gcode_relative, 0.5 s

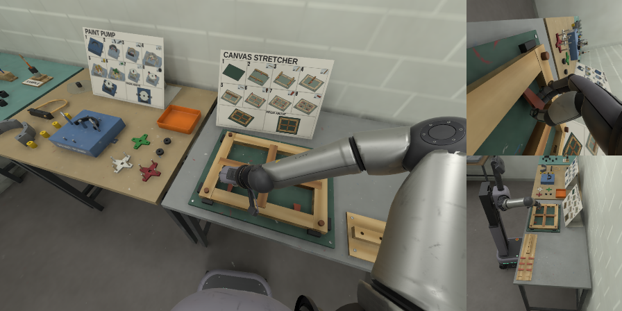R 427 48 30, 40 -7 -91, 18 98 0, 16, tips 13 24 104, 20 52 105, 5 54 106, -8 36 47. Base. Head 7 53. Camera 124 7 581, 59 7 -80, 12 -99 0

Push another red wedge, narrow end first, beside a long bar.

G91 G1 X-4.2 Y0.5 Z3.6 A0.2 B2.0 C0.2 S1.2
